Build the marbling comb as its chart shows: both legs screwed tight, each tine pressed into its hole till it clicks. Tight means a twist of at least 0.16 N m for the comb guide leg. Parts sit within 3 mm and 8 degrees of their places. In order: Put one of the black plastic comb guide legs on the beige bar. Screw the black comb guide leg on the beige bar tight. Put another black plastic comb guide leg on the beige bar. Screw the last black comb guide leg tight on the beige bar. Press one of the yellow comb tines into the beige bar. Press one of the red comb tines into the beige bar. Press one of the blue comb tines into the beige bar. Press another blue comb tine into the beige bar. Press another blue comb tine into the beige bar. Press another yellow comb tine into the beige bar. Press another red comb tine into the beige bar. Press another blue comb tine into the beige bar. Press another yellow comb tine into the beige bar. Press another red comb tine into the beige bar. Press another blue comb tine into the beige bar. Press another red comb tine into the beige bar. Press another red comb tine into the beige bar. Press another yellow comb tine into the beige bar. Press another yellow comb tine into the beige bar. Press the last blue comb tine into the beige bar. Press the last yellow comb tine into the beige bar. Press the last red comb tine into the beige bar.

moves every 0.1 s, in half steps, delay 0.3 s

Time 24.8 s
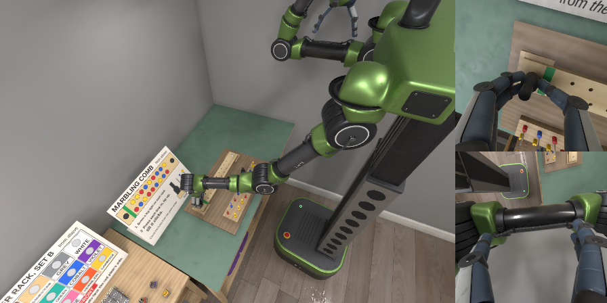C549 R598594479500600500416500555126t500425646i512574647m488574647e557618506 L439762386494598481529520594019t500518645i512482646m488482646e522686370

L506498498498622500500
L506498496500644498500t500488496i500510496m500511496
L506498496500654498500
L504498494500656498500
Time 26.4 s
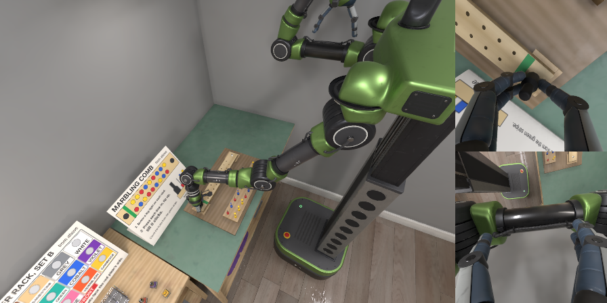C549 R597594479500600500416500555126t500425646i512574647m488574647e557618506 L439762385504598521489522403018t500518645i512483646m488483646e522686373

L498498504500654504500
L498498504500634504500
L500498504500606504500
L500498502502568502500
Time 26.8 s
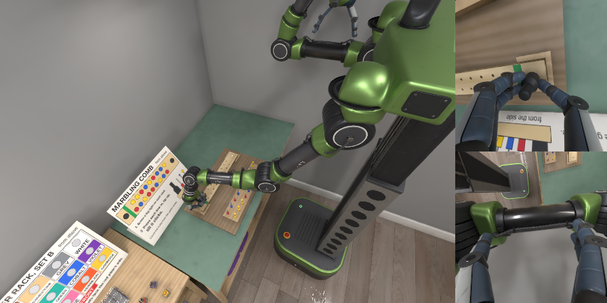C549 R597594479500600500416500555126t500425646i512574647m488574647e557618506 L438762385519598512419522446018t500518645i512483646m488483646e527689372

L500498502
hold
hold
hold
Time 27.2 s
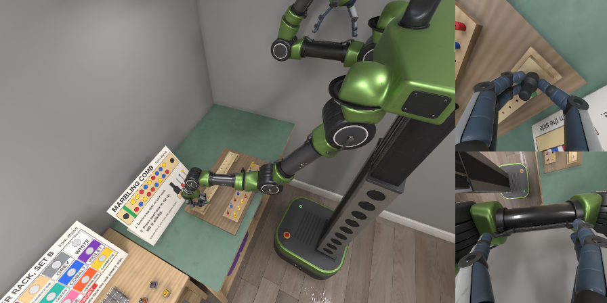C549 R598594479500600500416500555126t500425646i512574647m488574647e557618506 L438762385521598502403521489018t500518645i512483646m488483646e528690371

hold
L502498500500504500500t500494498i500505498m500505498
L502496500500502500500t500501500i500501500m500501500
L502496500500482500500t500502500i500499500m500499500
L502498498500454500500t500503500i500498500m500498500
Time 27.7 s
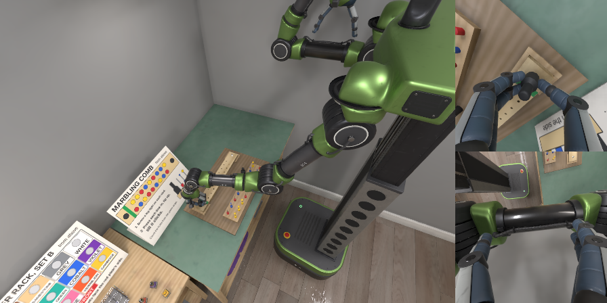C549 R598594479500600500416500555126t500425646i512574647m488574647e557618506 L438762385521598502403521490018t500518645i512482646m488482646e528690371

L504498498500416500500t500503500i500496500m500496500
L504498496498384500500t500505500i500495500m500496500
L506498496498364500500
L506498494498354502500i500498500m500498500
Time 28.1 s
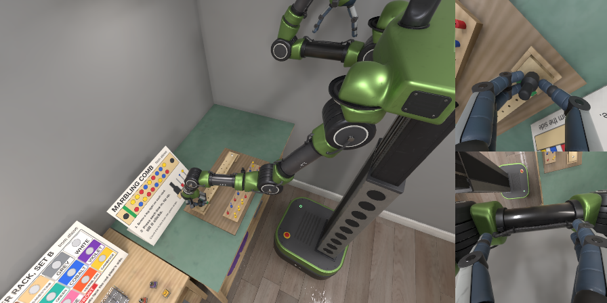C549 R597594479500600500416500555126t500425646i512574647m488574647e557618506 L438762385521598506406522472025t500521645i512479646m488479646e528690371

L506498496498350502500
L506496496498348500500m500499500
L506496498498350500500
L506498500498350500500
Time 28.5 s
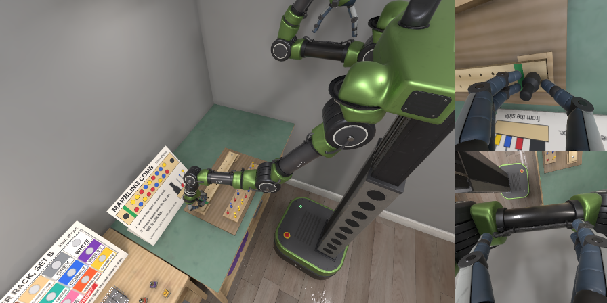C549 R597594479500600500416500555126t500425646i512574647m488574647e557618506 L439762385511598519452522415032t500525645i512476646m488476647e526688373

L506498500498350500500
L506498502498350498500
L508496501500350498500
L506496502500350498500
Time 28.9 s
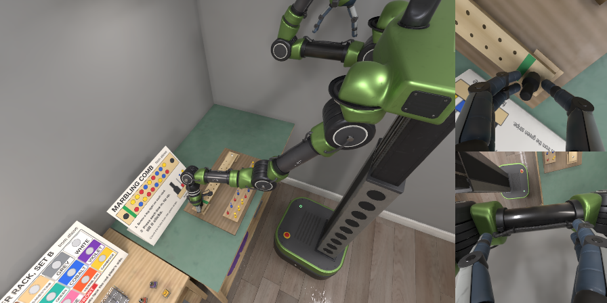C549 R597594479500600500416500555126t500425646i512574647m488574647e557618506 L439762385495598521520522404032t500525645i512476646m488476647e522686373

L506498502500350498500
L504496502500350498500
L504496504500350498500
L504498504500350498500
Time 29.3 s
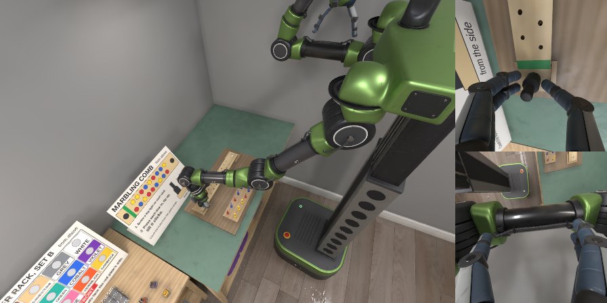C549 R597594479500600500416500555126t500425646i512574647m488574647e557618506 L439762385480598509589522459032t500525645i512476646m488476647e518683373

L504498504500350500500
L502498504500350500500
L500496504502350500500
L500496502502348500500
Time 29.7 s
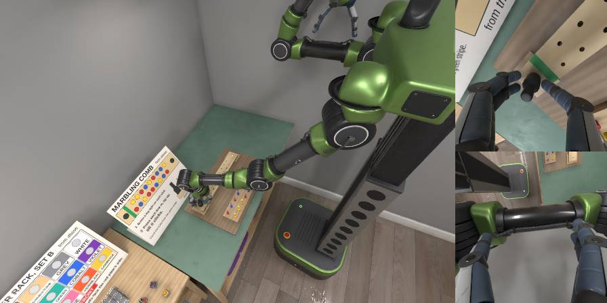C549 R597594479500600500416500555126t500425646i512574647m488574647e557618506 L439762386480598494594521528032t500525645i512476646m488476647e517683372

L500498502502348500500
L500498502502348500500
L498498502502350502500
L498498500500350502500
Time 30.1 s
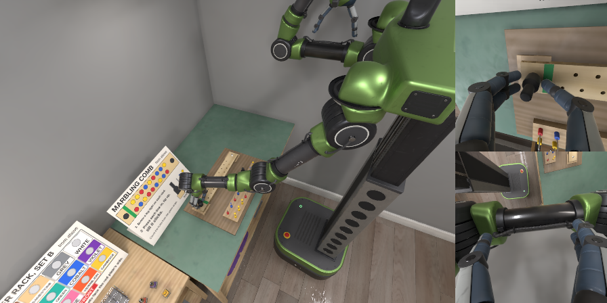C549 R597594479500600500416500555126t500425646i512574647m488574647e557618506 L439762386493598480534522592032t500525645i512476646m488476647e521686370

L498498500500350502500
L500498498500354502500
L498496500500374504500
L498496500500400504500
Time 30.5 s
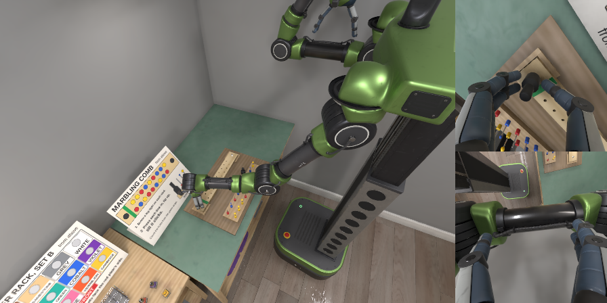C549 R597594479500600500416500555126t500425646i512574647m488574647e557618506 L439762385511598481455522587032t500525645i512476646m488476647e525689370

L500498500500436502500
L500498500500466502500
L502498500
hold
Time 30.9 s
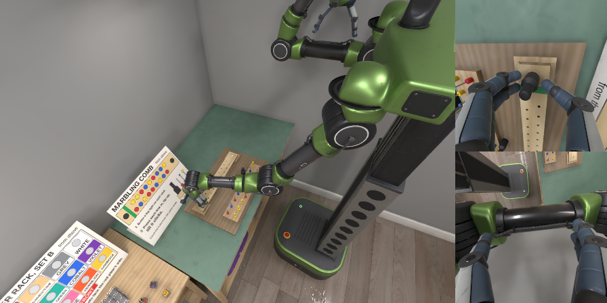C549 R598594479500600500416500555126t500425646i512574647m488574647e557618506 L438761386519598490413521545032t500525645i512476646m488476647e528690370

hold
hold
Lt500496500i500504500m500505500
hold
Lt500496500i500504500m500505500
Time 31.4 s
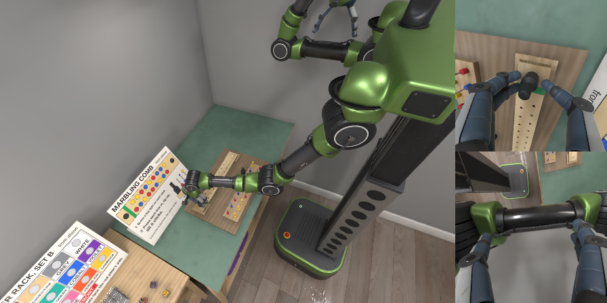C549 R597594479500600500416500555126t500425646i512574647m488574647e557618506 L438762386519598491411521540032t500525645i512476646m488476647e528690370

Lt500496500i500504500m500505500
Lt500496500i500504500m500501500
Lt500498500i500501500
L502500500500512500500t500496499i500503499m500504499
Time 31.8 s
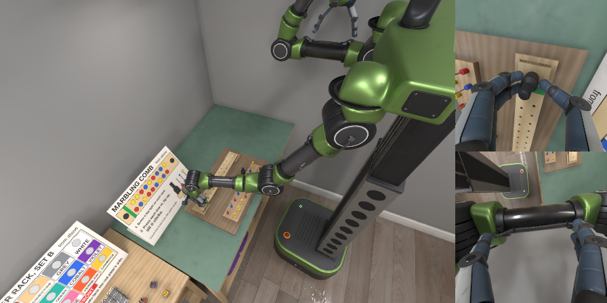C549 R598594479500600500416500555126t500425646i512574647m488574647e557618506 L438762386519598491411521540024t500521645i512480646m488480647e528690370

L504500502500536500500t500492497i500506498m500509497
L504502502500572500500i500507498
L506500504500610498500t500491497i500507498
L506500504500638498500i500507498m500508498
L508500501502654500500t500490497i500508498m500509498
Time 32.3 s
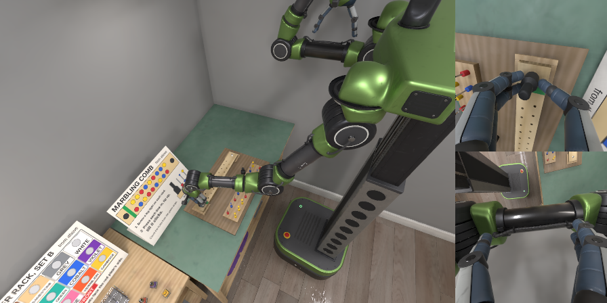C549 R597594479500600500416500555126t500425646i512574647m488574647e557618506 L438762386518598489415521549021t500519645i512481646m488481647e528690370

L508500501504660500500t500489496i500509497m500510497
L508500499504662500500t500488496i500509497
L508500499502662498500
L508500497502662498500
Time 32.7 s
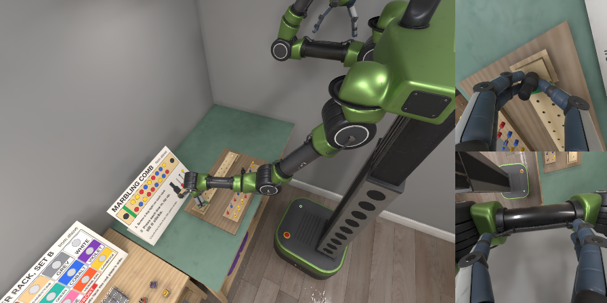C549 R598594480500600500416500555126t500425646i512574647m488574647e557618506 L439762386507598479470522593020t500519645i512482646m488482647e525688370

L506500498500662498500
L506500496500662498500
L506498496500662498500
L504498494500662496500
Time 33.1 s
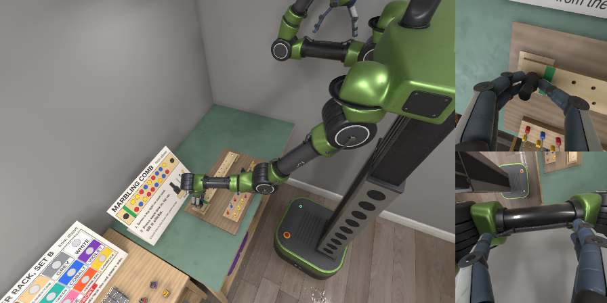C549 R598594480500600500416500555126t500425646i512574647m488574647e557618506 L439762386488598482553522582019t500519645i512482646m488482646e520685370

L504498494498662498500
L502500494498662498500
L500500494498662500500
L498498494498662500500
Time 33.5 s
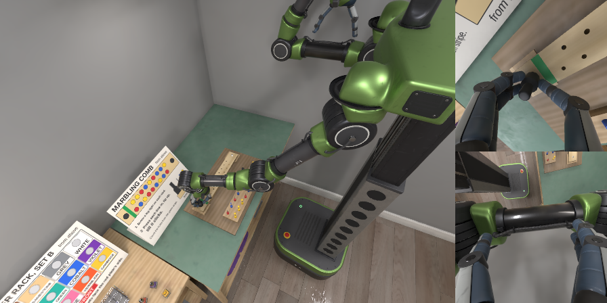C549 R598594479500600500416500555126t500425646i512574647m488574647e557618506 L440762385478598499597522511019t500519645i512482646m488482646e518683372

L498498496496662500500
L496498496496662500500
L496498498496662500500
L496500500498662502500
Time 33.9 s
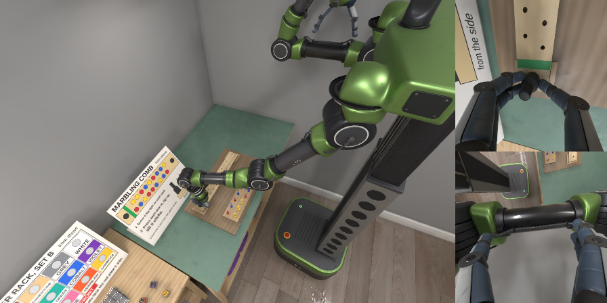C549 R598594479500600500416500555126t500425646i512574647m488574647e557618506 L439762385485598516570522432019t500519645i512482646m488483646e519684373

L496500502498662502500
L496498502498664502500
L498498504500664504500
L498498504500662504500
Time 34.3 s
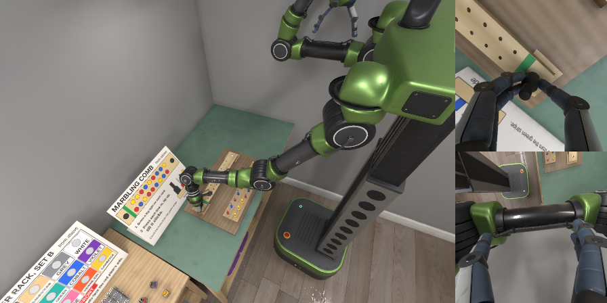C549 R597594479500600500416500555126t500425646i512574647m488574647e557618506 L439762385503598522492522403019t500519645i512483646m488483646e523686373

L498500504500648504500
L498498504500624504500
L500498504500590504500
L500498502
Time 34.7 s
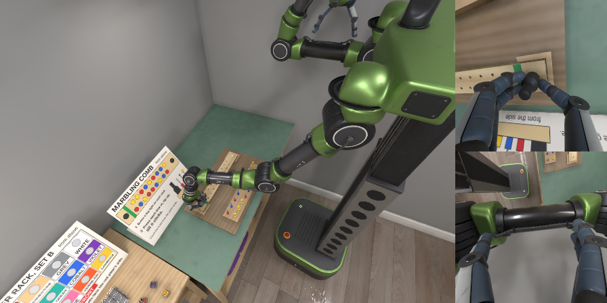C549 R597594479500600500416500555126t500425646i512574647m488574647e557618506 L439762385519597512420522445019t500519645i512482646m488483646e527689372

L500498500500524502500
L500498500
hold
hold
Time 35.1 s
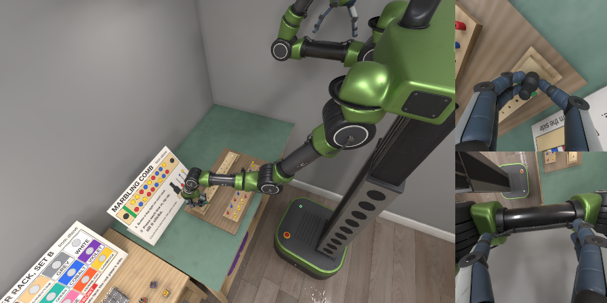C549 R598594479500600500416500555126t500425646i512574647m488574647e557618506 L438762385521598502403521488019t500519645i512482646m488483646e528690371

L502498500502502500500t500491497i500507498m500507498
Lt500497499i500502499m500502499
L502498500500482500500t500501500i500499500m500499500
L502498498500456500500t500502500i500498500m500498500
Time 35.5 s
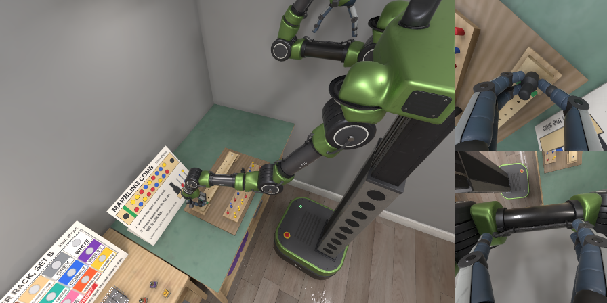C549 R598594480500600500416500555126t500425646i512574647m488574647e557618506 L438762385521598502403521491019t500518645i512482646m488482647e528690371

L504498498500416500500t500503500i500497500m500497500
L506498496500384500500t500504500i500496500m500496500
L506498496498362500500t500504500
L506498494498354500500m500497500
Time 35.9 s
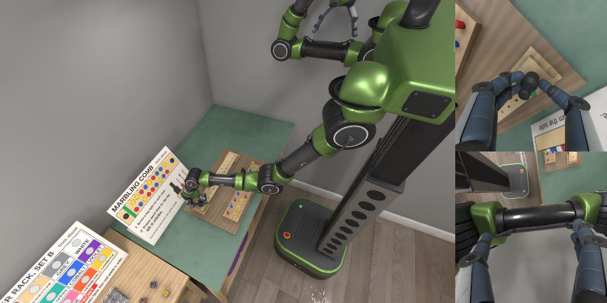C549 R597594479500600500416500555126t500425646i512574647m488574647e557618506 L438762385521598506406521473024t500521645i512479646m488480647e528690371

L504498496498350502500
L506498496498350502500
L506496498498350500500
L508498499498350498500
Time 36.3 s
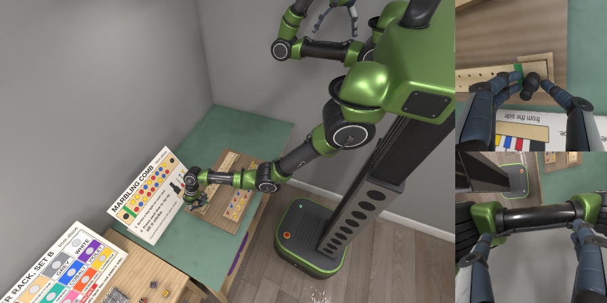C549 R597594479500600500416500555126t500425646i512574647m488574647e557618506 L439762385511598519452522415031t500525645i512476646m488476647e525688373

L506496500498350498500
L506498502498350498500i500499500
L506496502498350498500t500501500
L506496502498350498500
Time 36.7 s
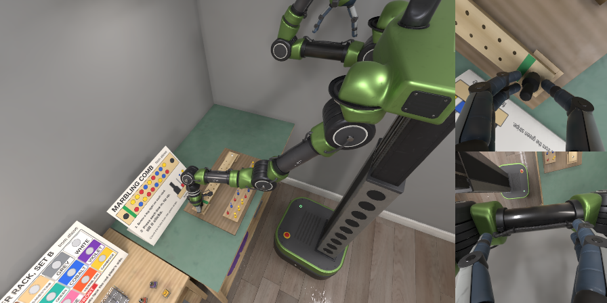C549 R597594479500600500416500555126t500425646i512574647m488574647e557618506 L439762385493598521530522407032t500525645i512476646m488476647e521685373

L506496502500350498500
L506496502500350500500
L504498504500350500500
L504498504500350500500
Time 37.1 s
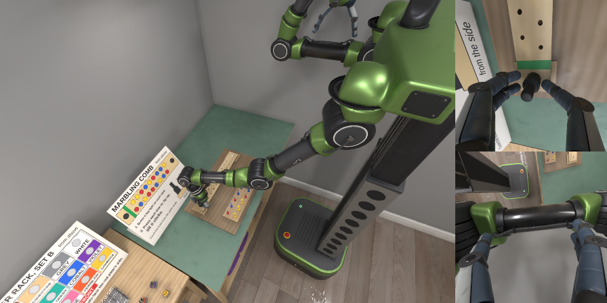C549 R597594479500600500416500555126t500425646i512574647m488574647e557618506 L439762385482598511584521450033t500526645i512475646m488476647e518683373

L502498504500350498500
L502498504502348498500
L500498504502348500500
L500498502502348500500
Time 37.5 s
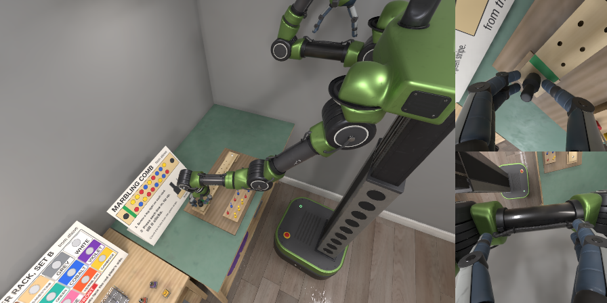C549 R597594479500600500416500555126t500425646i512574647m488574647e557618506 L439762386480598491590522537033t500526645i512475646m488476647e518683371

L500498502502350500500
L500498502502350500500
L498496502500350502500
L498498500500350502500
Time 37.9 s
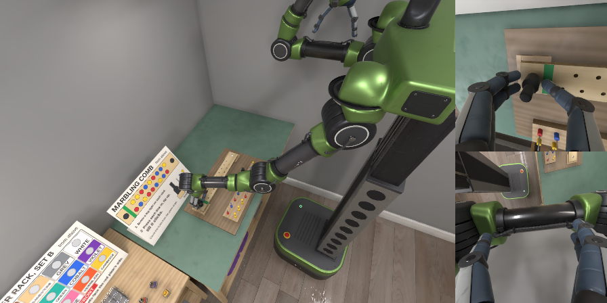C549 R597594479500600500416500555126t500425646i512574647m488574647e557618506 L439762386493598480534521592033t500526645i512475646m488476647e521686370

L498496500500350502500
L500498498500354502500
L498496500500372504500
L498498500500398504500
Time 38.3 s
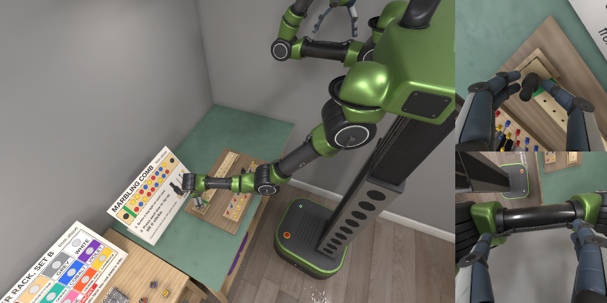C549 R597594479500600500416500555126t500425646i512574647m488574647e557618506 L439762385511598481455522587033t500526645i512475646m488476647e525689370

L500498500500436502500
hold
hold
L502498500500496502500
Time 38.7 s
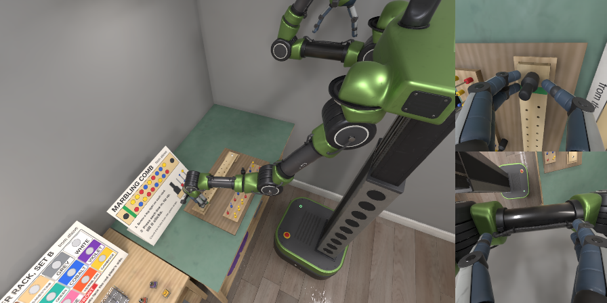C549 R598594479500600500416500555126t500425646i512574647m488574647e557618506 L438762386519598490413521545033t500526645i512475646m488476647e528690370

hold
hold
hold
Lt500496500i500505500m500506500
